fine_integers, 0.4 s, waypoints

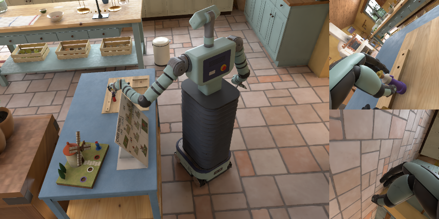R 142 -597 595, -50 -61 -61, 86 -35 -36, 30, tips 13 18 105, 17 61 105, 4 60 106. L 468 568 897, 28 10 -96, -90 -33 -29, 28, tips 13 -18 104, 18 -59 106, 3 -58 106. Base. Camera -1109 974 2134, 64 -35 -68, -53 -85 -6
14219,-59702,59532,20718,16787,-12885,2995,1276,1792,10458,1736,6079,10512,369,6014,10564,46819,56808,89743,-23661,16569,-2496,2754,1324,-1816,10439,1807,-5884,10555,342,-5774,10563,0,0,0

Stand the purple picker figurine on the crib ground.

14216,-59710,59522,20716,16780,-12887,2996,1283,1797,10459,1731,6002,10508,370,6016,10560,46815,56795,89754,-23663,16569,-2499,1319,1261,-2433,10442,1807,-4942,10560,342,-4811,10569,8,-9,-1
